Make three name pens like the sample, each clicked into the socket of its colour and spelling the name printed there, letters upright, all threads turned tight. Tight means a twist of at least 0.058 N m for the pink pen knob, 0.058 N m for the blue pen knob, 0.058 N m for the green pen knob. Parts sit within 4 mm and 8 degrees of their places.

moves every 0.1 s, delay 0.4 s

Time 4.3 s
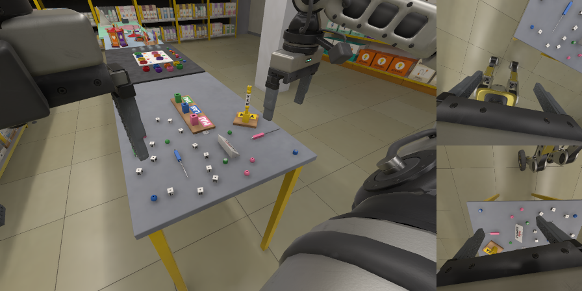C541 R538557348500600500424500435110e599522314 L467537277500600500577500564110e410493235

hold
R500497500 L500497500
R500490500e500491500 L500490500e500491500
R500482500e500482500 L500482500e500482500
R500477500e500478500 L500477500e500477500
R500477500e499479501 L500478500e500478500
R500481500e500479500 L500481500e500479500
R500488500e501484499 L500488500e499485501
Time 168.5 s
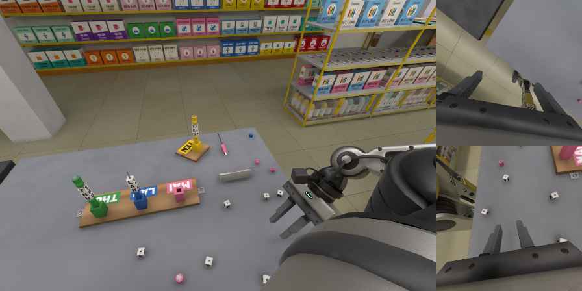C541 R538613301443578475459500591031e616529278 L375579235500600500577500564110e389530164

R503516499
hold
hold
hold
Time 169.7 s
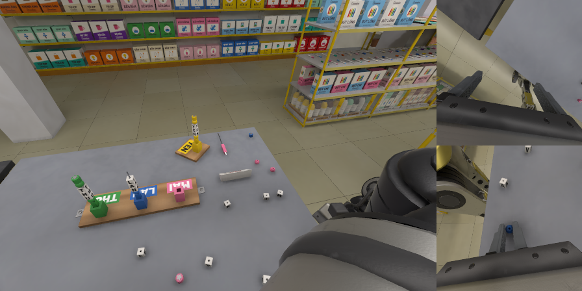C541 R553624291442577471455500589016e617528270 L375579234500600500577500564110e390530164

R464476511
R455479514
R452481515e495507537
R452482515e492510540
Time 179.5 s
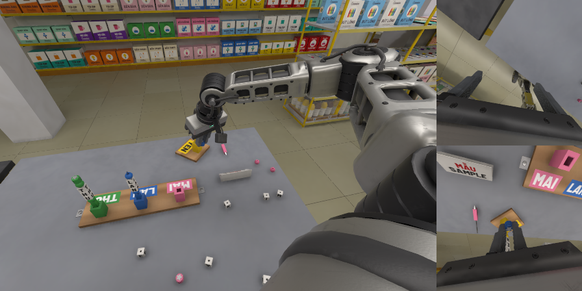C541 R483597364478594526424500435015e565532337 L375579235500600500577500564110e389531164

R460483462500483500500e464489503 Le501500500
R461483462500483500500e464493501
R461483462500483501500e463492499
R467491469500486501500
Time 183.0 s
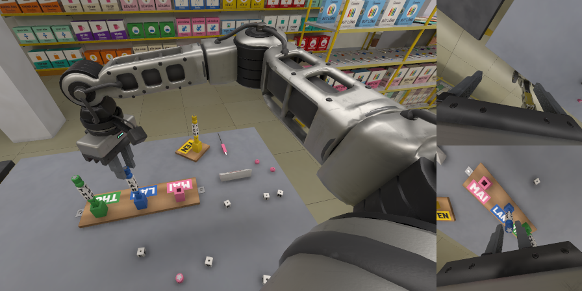C541 R444587324497600501476500403026e516525335 L375578234500600500577500564110e390530164

R500500501500487500500
R500500501500476500500
R500501500500482500500
R500501500500493500500
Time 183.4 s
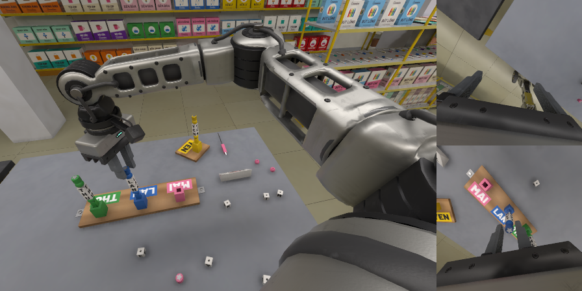C541 R445587324500600500476500403026e516525335 L375578234500600500577500564110e390530164

hold
hold
R500499500500500500474
hold
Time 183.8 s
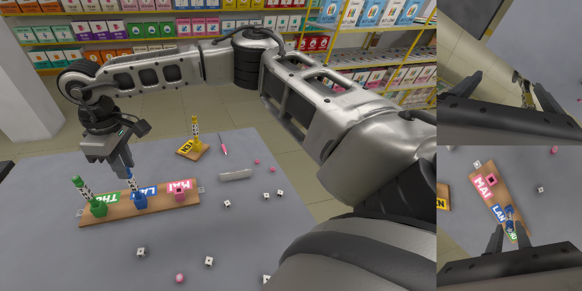C541 R444587324500600500497500400026e516525335 L375578234500600500577500564110e390530164

hold
hold
R500500500500504500500
R500500500500524500500
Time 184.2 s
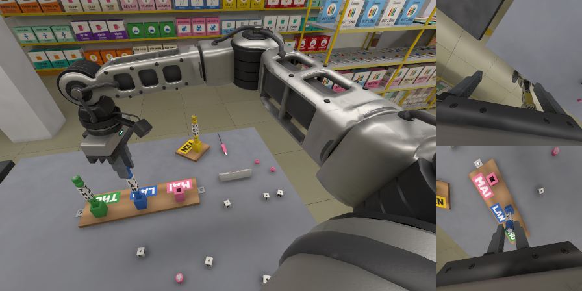C541 R445587324500600500500500400021e516526335 L375578234500600500577500564110e390530164

R500500500500544500500e499494499
R500500500500554500500
R500500500500556500500
R500500501500556500500
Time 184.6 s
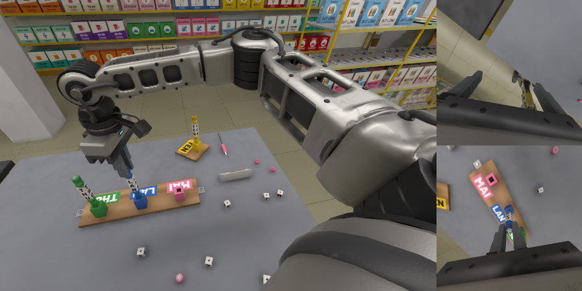C541 R445587324500600500494500400015e516525335 L375578234500600500577500564110e390530164

R500500501500556500500
R500500501500557500500
R500500501500557500500e500494499
R500500501500557500500
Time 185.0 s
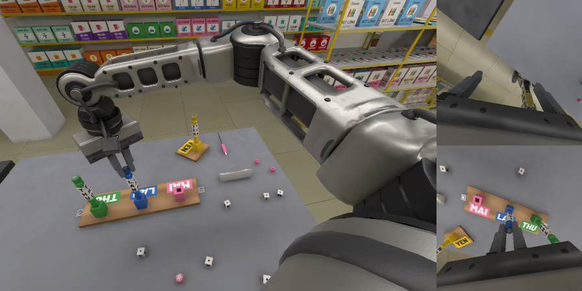C541 R444587324500600500432500427015e515524335 L375578234500600500577500564110e390530164

R500500501500557500500
R500500501500556500500
R500500500500556500500e499492498
R500500501500557500500
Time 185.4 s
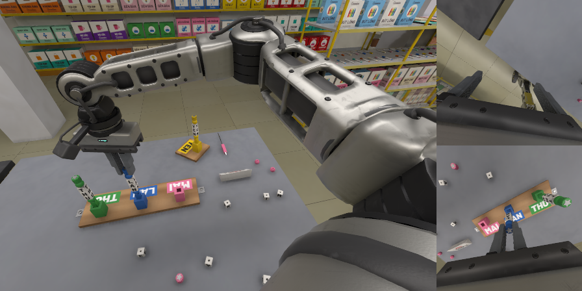C541 R444587324500600500401500511015e515522335 L375578235500600500577500564110e390530164

R500500501500557500500
R500500501500556500500
R501500500501556500500
R501500500501556500500
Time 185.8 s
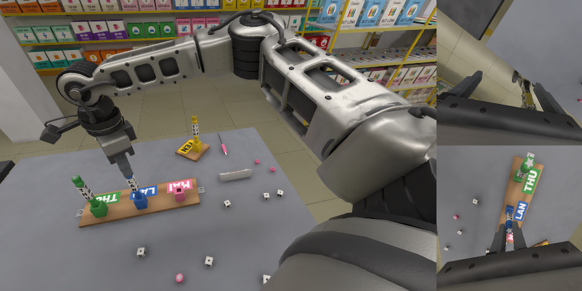C541 R444587324500600500433500574015e515520334 L375579234500600500577500564110e390530164

R500500500500556499500
R500500500500557499500e498492497
R501500500500557500500
R501500500500556500500
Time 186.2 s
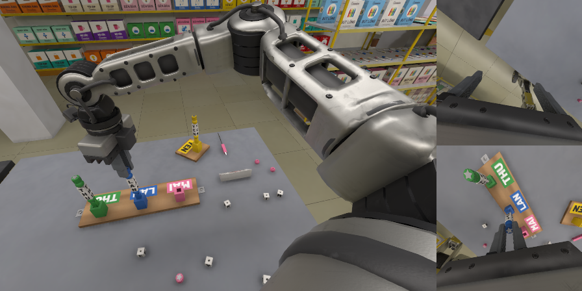C541 R444587324500600500521500598015e515518334 L375578234500600500577500564110e390530164

R500500500500556499500
R500500500500557499500e497491496
R500500500500557500500
R500500500500556500500
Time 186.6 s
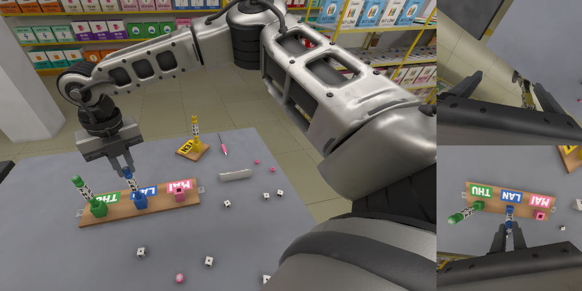C541 R444587324499600500586501550015e514515333 L375579235500600500577500564110e390530164

R500500500500556500500
R500500500500556500500e497490495
R500500500500553500500
R500500500500534500500
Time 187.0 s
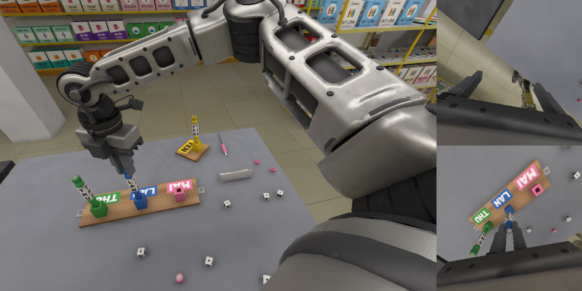C541 R444587324500600500595500470015e513512331 L375579235500600500577500564110e390530164

hold
hold
hold
R500500500500500500510
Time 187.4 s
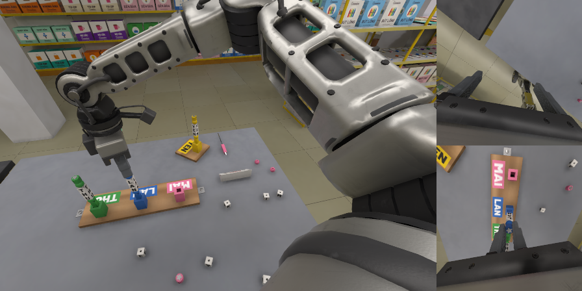C541 R444587324500600500553500415015e512508330 L375579234500600500577500564110e390530164

hold
hold
hold
R500500500500488500500
R500500500500466500500
